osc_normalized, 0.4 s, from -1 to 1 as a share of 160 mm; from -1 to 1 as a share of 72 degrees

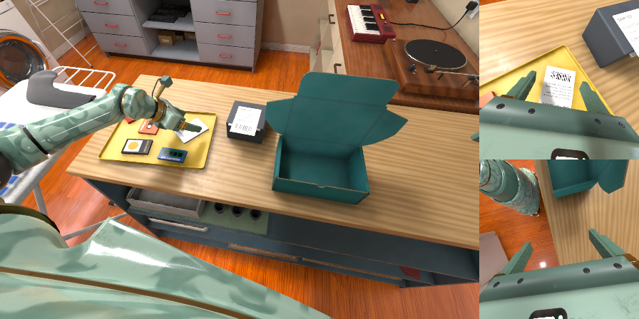R 475 -312 1086, -5 22 -97, 98 20 0, 110. L 521 367 887, 59 -30 -75, -46 -89 0, 86. Base. Head 22 56. Camera 125 27 1383, 52 21 -83, 38 -93 0

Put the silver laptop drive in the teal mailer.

[0.000, 0.000, 0.000, 0.000, 0.000, 0.000, -1.00, -0.013, -0.017, -0.057, 0.000, 0.000, 0.000, -0.56, 0.000, 0.000, 0.000, 0.000, 0.000]
